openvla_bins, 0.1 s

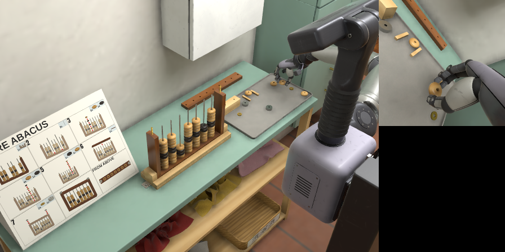R 365 -174 1733, 0 75 67, -70 -48 53, 22, tips 13 22 104, 20 56 105, 6 57 105, -8 35 51. Base. Camera 1086, 0 -75 -66

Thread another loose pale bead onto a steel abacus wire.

118 127 115 128 128 128 23 128 130 128 128 128 128 128 127 128 128 128 128 128 128 128
